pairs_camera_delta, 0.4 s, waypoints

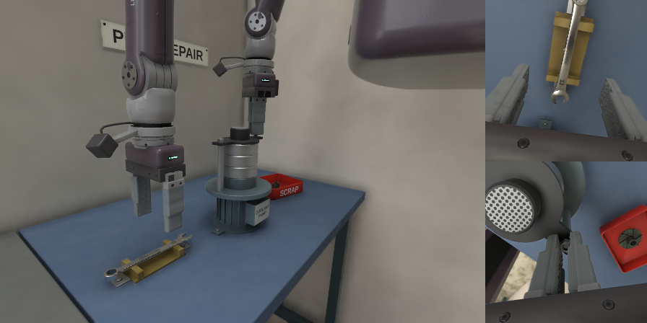R 31 -77 594, -3 97 22, -28 -22 93, 11. L -145 91 424, -3 97 22, -79 -16 59, 76. Base. Camera 276, 3 -97 -23

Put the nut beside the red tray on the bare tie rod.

R: position x=+1 y=-1 z=+1 rotation rx=+1.4 ry=-24.1 rz=-5.4 grip=+15 | L: position x=+1 y=+0 z=+0 rotation rx=+0.0 ry=+0.0 rz=+0.1 | base forward=+0 left=+0 turn_left=+0.0
